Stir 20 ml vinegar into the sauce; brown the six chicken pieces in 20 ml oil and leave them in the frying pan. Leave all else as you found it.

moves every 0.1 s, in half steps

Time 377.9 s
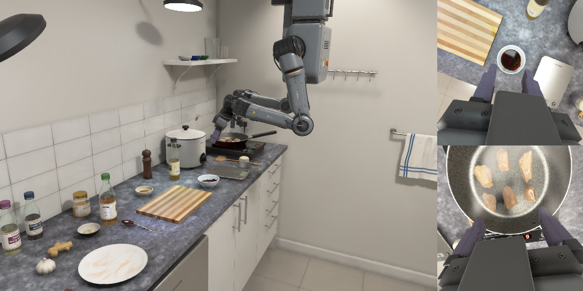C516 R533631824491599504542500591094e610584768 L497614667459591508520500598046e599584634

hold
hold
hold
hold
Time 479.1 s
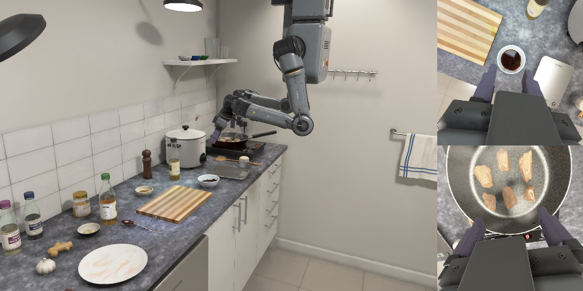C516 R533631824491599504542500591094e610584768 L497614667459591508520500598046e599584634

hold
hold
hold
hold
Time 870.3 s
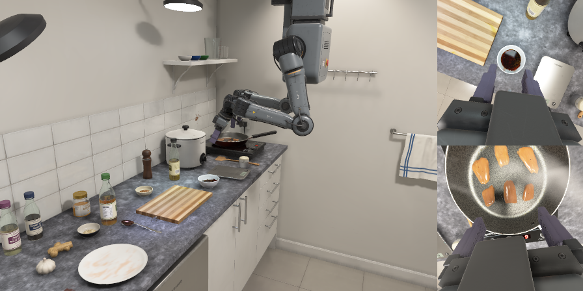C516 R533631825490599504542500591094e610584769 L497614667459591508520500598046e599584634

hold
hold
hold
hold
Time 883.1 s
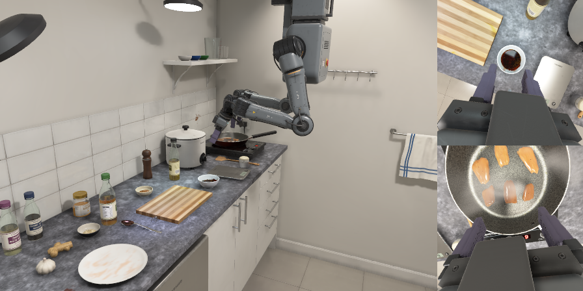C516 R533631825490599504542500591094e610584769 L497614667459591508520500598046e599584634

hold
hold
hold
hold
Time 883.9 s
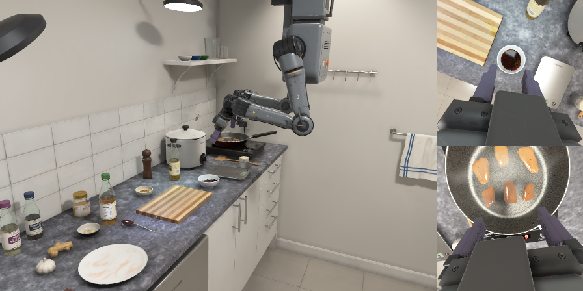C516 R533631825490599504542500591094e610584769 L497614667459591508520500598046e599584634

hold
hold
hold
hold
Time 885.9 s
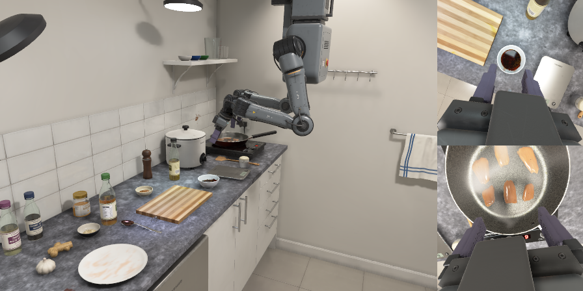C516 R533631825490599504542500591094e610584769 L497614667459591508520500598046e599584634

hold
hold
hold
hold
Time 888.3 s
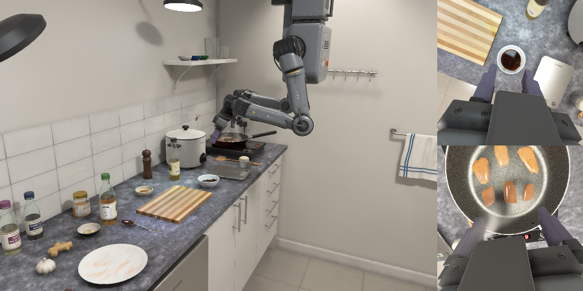C516 R533631825490599504542500591094e610584769 L497614667459591508520500598046e599584634

hold
hold
hold
hold
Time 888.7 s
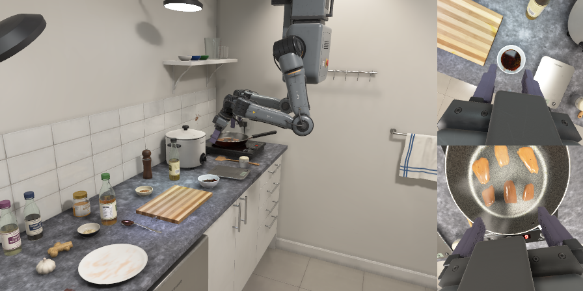C516 R533631825490599504542500591094e610584769 L497614667459591508520500598046e599584634

hold
hold
hold
hold
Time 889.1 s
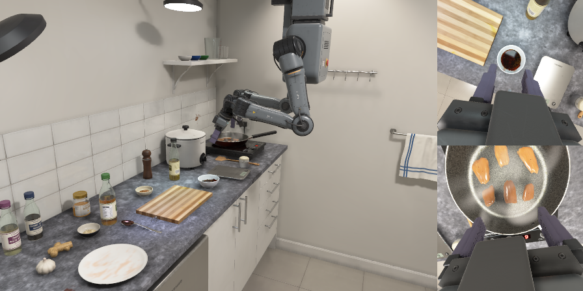C516 R533631825490599504542500591094e610584769 L497614667459591508520500598046e599584634

hold
hold
hold
hold
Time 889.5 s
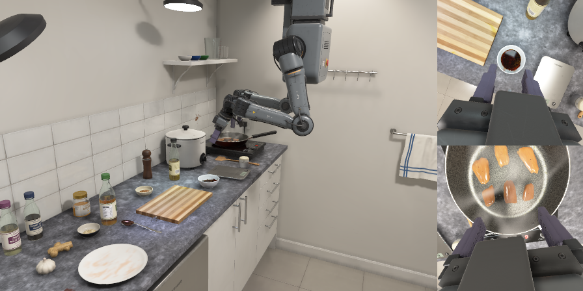C516 R533631825490599504542500591094e610584769 L497614667459591508520500598046e599584634

hold
hold
hold
hold
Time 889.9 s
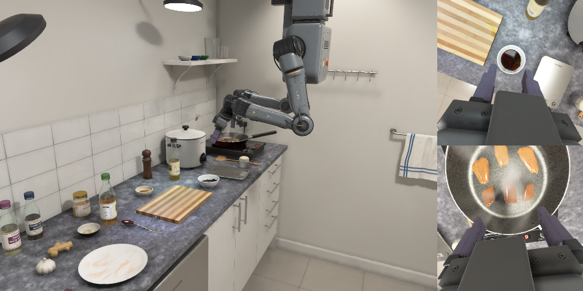C516 R533631825490599504542500591094e610584769 L497614667459591508520500598046e599584634

hold
hold
hold
hold
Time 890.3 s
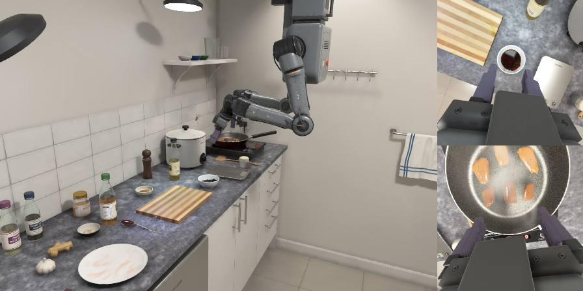C516 R533631825490599504542500591094e610584769 L497614667459591508520500598046e599584634

hold
hold
hold
hold
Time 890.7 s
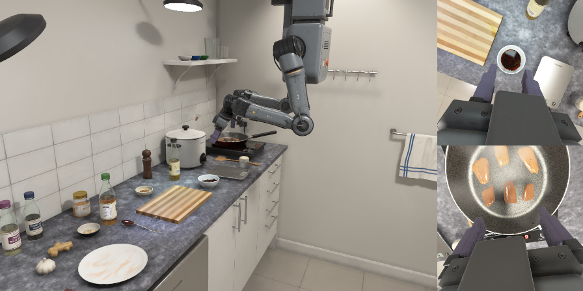C516 R533631825490599504542500591094e610584769 L497614667459591508520500598046e599584634

hold
hold
hold
hold
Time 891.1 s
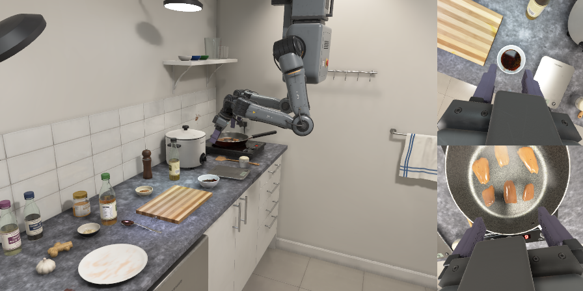C516 R533631825490599504542500591094e610584769 L497614667459591508520500598046e599584634

hold
hold
hold
hold
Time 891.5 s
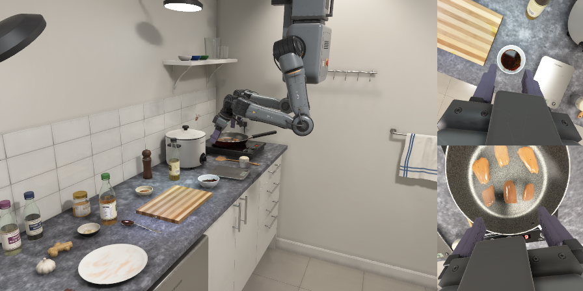C516 R533631825490599504542500591094e610584769 L497614667459591508520500598046e599584634

hold
hold
hold
hold
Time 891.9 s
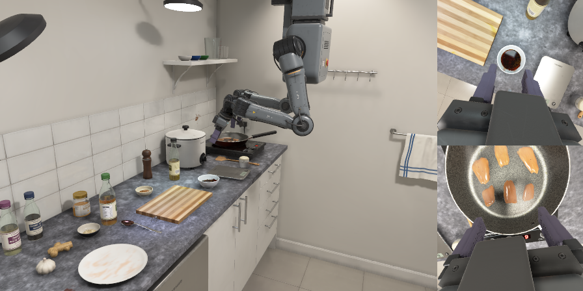C516 R533631825490599504542500591094e610584769 L497614667459591508520500598046e599584634

hold
hold
hold
hold
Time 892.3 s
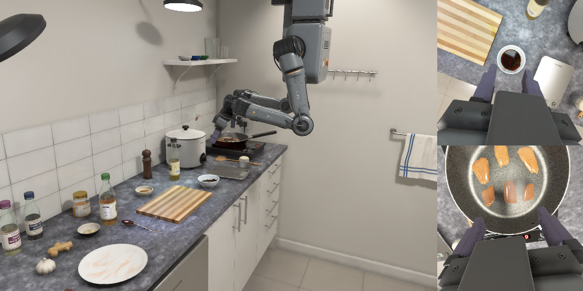C516 R533631825490599504542500591094e610584769 L497614667459591508520500598046e599584634

hold
hold
hold
hold
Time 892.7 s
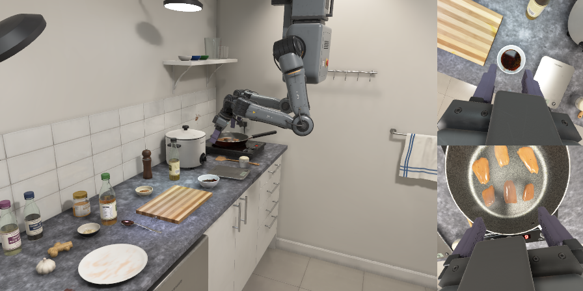C516 R533631825490599504542500591094e610584769 L497614667459591508520500598046e599584634

hold
hold
hold
hold
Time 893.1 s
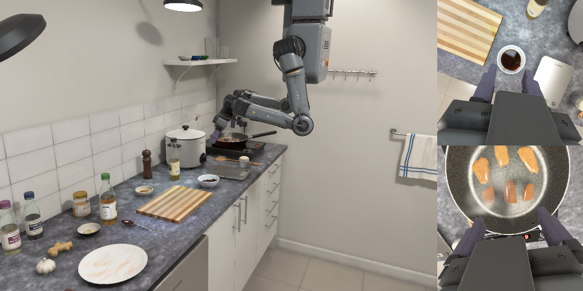C516 R533631825490599504542500591094e610584769 L497614667459591508520500598046e599584634

hold
hold
hold
hold
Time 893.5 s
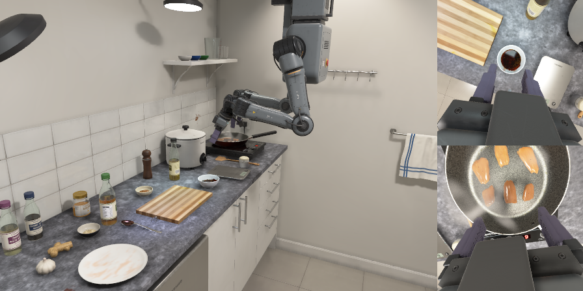C516 R533631825490599504542500591094e610584769 L497614667459591508520500598046e599584634

hold
hold
hold
hold
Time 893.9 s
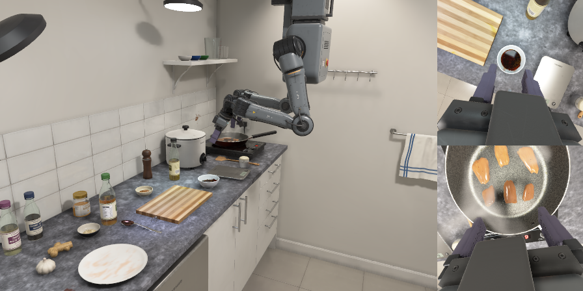C516 R533631825490599504542500591094e610584769 L497614667459591508520500598046e599584634

hold
hold
hold
hold
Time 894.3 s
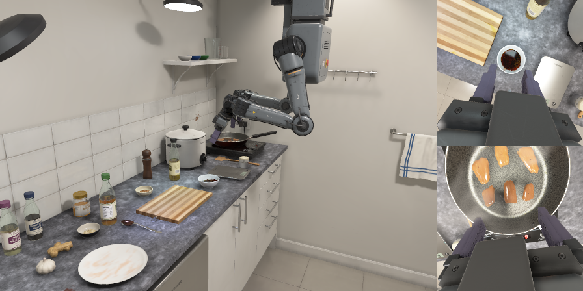C516 R533631825490599504542500591094e610584769 L497614667459591508520500598046e599584634

hold
hold
hold
hold
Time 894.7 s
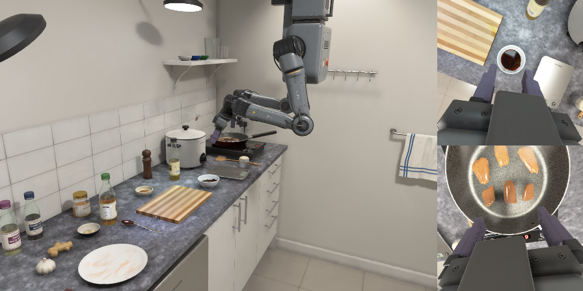C516 R533631825490599504542500591094e610584769 L497614667459591508520500598046e599584634

hold
hold
hold
hold
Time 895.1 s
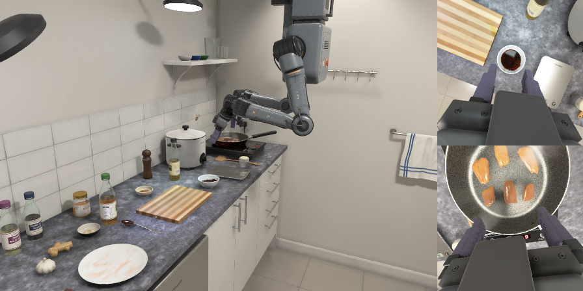C516 R533631825490599504542500591094e610584769 L497614667459591508520500598046e599584634

hold
hold
hold
hold
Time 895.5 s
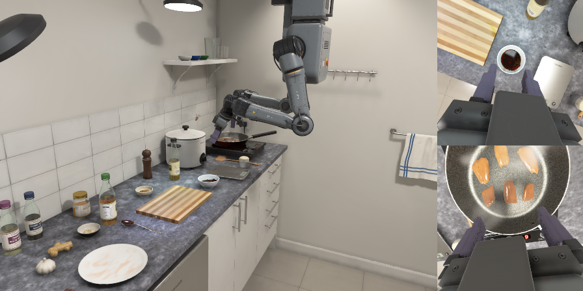C516 R533631825490599504542500591094e610584769 L497614667459591508520500598046e599584634

hold
hold
hold
hold
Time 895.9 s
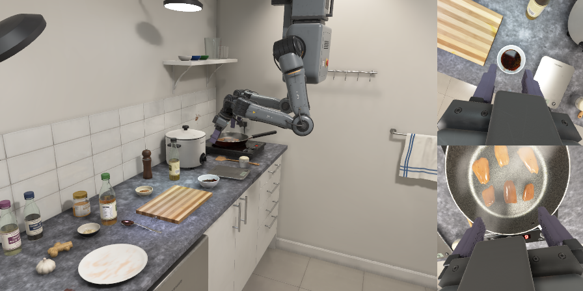C516 R533631825490599504542500591094e610584769 L497614667459591508520500598046e599584634

hold
hold
hold
hold
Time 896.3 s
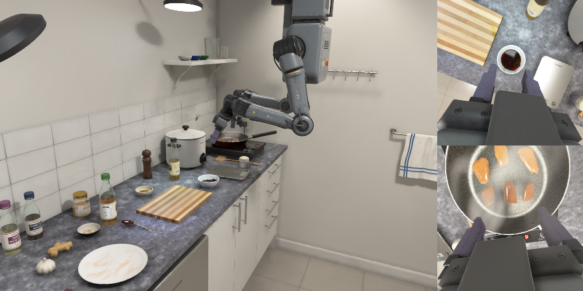C516 R533631825490599504542500591094e610584769 L497614667459591508520500598046e599584634

hold
hold
hold
hold
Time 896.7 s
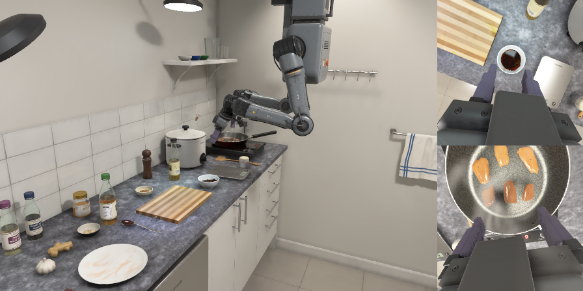C516 R533631825490599504542500591094e610584769 L497614667459591508520500598046e599584634

hold
hold
hold
hold
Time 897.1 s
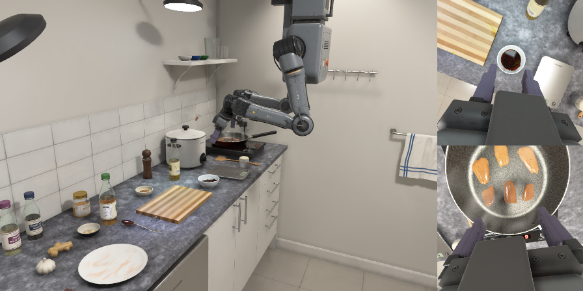C516 R533631825490599504542500591094e610584769 L497614667459591508520500598046e599584634

hold
hold
hold
hold
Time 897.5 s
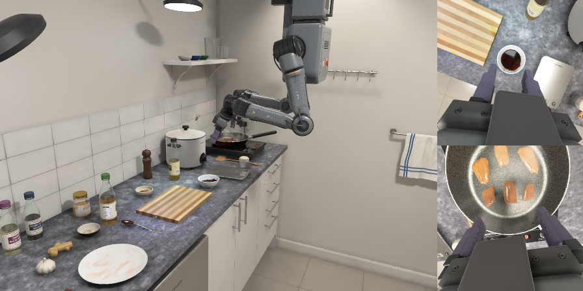C516 R533631825490599504542500591094e610584769 L497614667459591508520500598046e599584634

hold
hold
hold
hold
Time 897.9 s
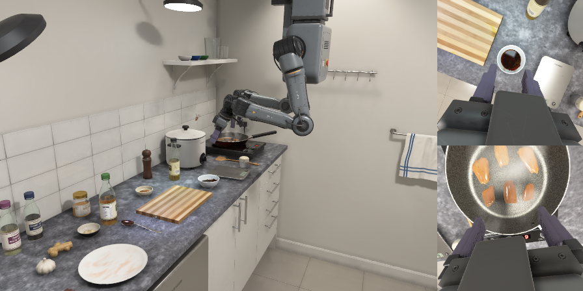C516 R533631825490599504542500591094e610584769 L497614667459591508520500598046e599584634

hold
hold
hold
hold
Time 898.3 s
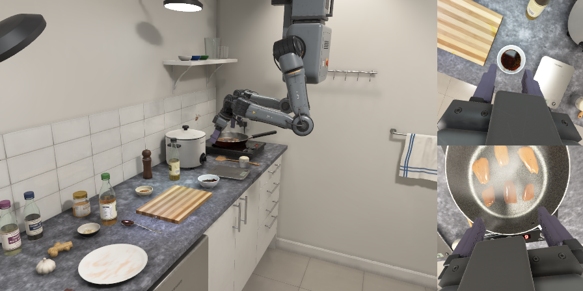C516 R533631825490599504542500591094e610584769 L497614667459591508520500598046e599584634

hold
hold
hold
hold
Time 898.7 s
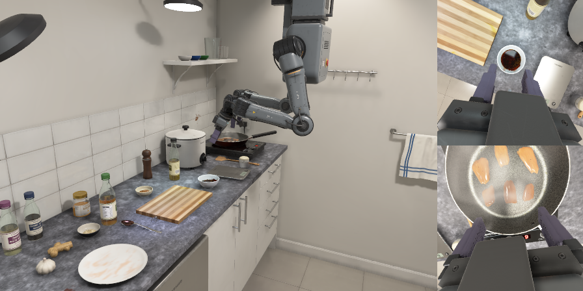C516 R533631825490599504542500591094e610584769 L497614667459591508520500598046e599584634

hold
hold
hold
hold
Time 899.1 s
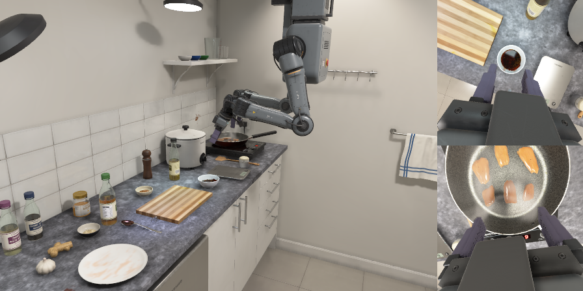C516 R533631825490599504542500591094e610584769 L497614667459591508520500598046e599584634

hold
hold
hold
hold
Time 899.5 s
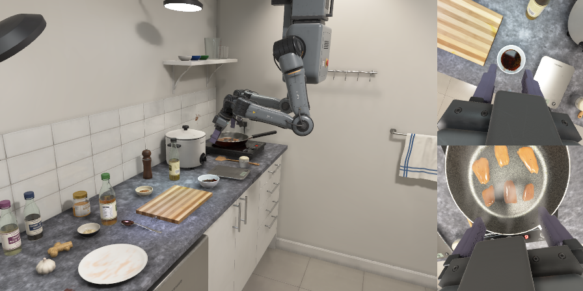C516 R533631825490599504542500591094e610584769 L497614667459591508520500598046e599584634

hold
hold
hold
hold
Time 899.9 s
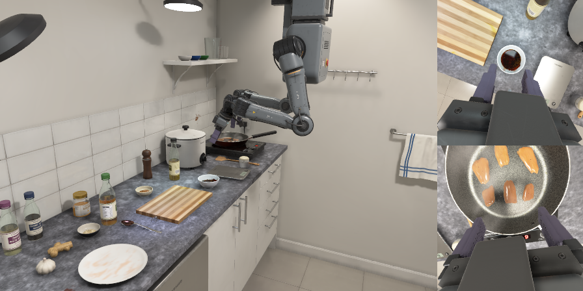C516 R533631825490599504542500591094e610584769 L497614667459591508520500598046e599584634

hold
hold
hold
hold
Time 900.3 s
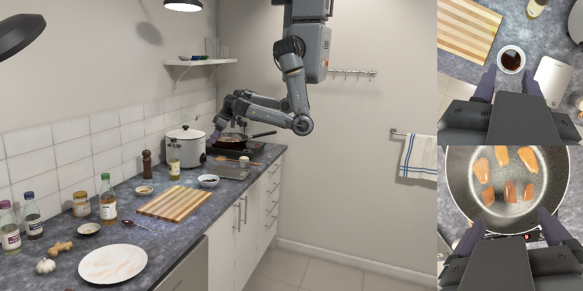C516 R533631825490599504542500591094e610584769 L497614667459591508520500598046e599584634

hold
hold
hold
hold
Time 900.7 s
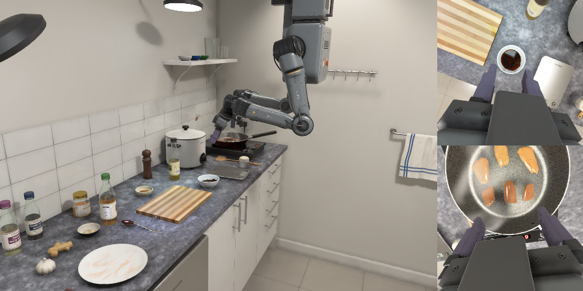C516 R533631825490599504542500591094e610584769 L497614667459591508520500598046e599584634

hold
hold
hold
hold
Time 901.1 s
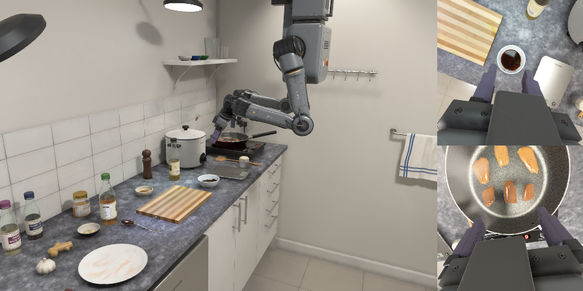C516 R533631825490599504542500591094e610584769 L497614667459591508520500598046e599584634

hold
hold
hold
hold
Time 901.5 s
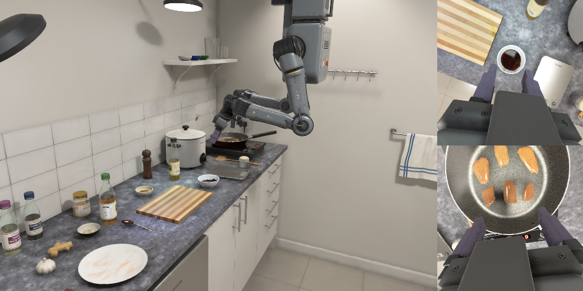C516 R533631825490599504542500591094e610584769 L497614667459591508520500598046e599584634

hold
hold
hold
hold
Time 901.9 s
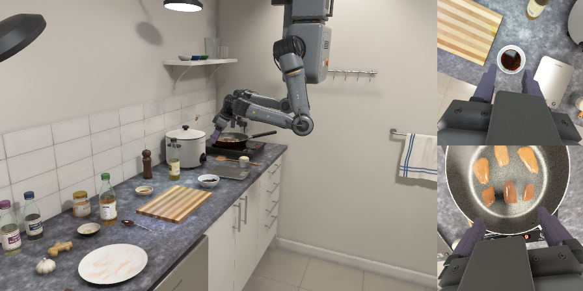C516 R533631825490599504542500591094e610584769 L497614667459591508520500598046e599584634

hold
hold
hold
hold
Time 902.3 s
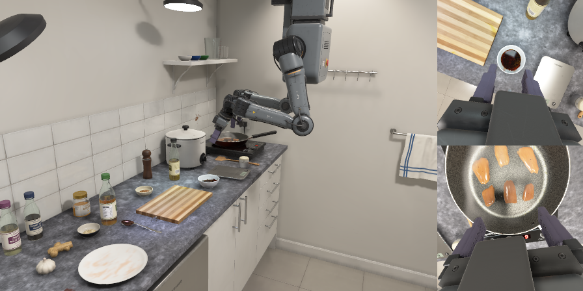C516 R533631825490599504542500591094e610584769 L497614667459591508520500598046e599584634

hold
hold
hold
hold
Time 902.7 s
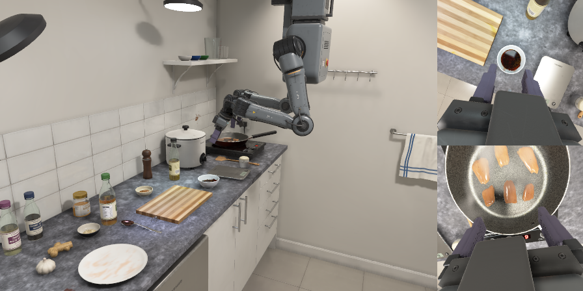C516 R533631825490599504542500591094e610584769 L497614667459591508520500598046e599584634

hold
hold
hold
hold
